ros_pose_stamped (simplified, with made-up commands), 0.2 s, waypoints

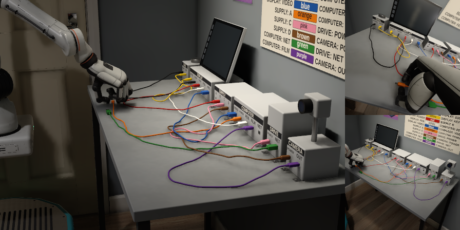R 494 -123 803, 1 23 -97, 99 -15 -3, 8, tips 24 46 155, 25 87 157, 9 62 105, -14 57 94, -31 55 85. Base. Camera 279 -1885 1327, 23 92 -31, 97 -25 -1
pose: {position: {x: 0.4943, y: -0.1226, z: 0.8030}, orientation: {x: -0.753, y: -0.648, z: -0.077, w: 0.084}}
gripper: {position: 0.0076}
thumb: {thumb_x: 0.0242, thumb_y: 0.0455, thumb_z: 0.1546}
index: {index_x: 0.0252, index_y: 0.0874, index_z: 0.1568}
middle: {middle_x: 0.0091, middle_y: 0.0615, middle_z: 0.1054}
ring: {ring_x: -0.0140, ring_y: 0.0571, ring_z: 0.0938}
little: {little_x: -0.0306, little_y: 0.0555, little_z: 0.0849}
base: {forward: 0.0000, left: 0.0000, turn_left: 0.000}

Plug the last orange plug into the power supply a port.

pose: {position: {x: 0.4947, y: -0.1222, z: 0.8029}, orientation: {x: -0.753, y: -0.648, z: -0.077, w: 0.084}}
gripper: {position: 0.0030}
thumb: {thumb_x: 0.0242, thumb_y: 0.0495, thumb_z: 0.1546}
index: {index_x: 0.0252, index_y: 0.0834, index_z: 0.1568}
middle: {middle_x: 0.0090, middle_y: 0.0616, middle_z: 0.1055}
ring: {ring_x: -0.0141, ring_y: 0.0571, ring_z: 0.0936}
little: {little_x: -0.0302, little_y: 0.0556, little_z: 0.0843}
base: {forward: 0.0001, left: 0.0001, turn_left: 0.000}
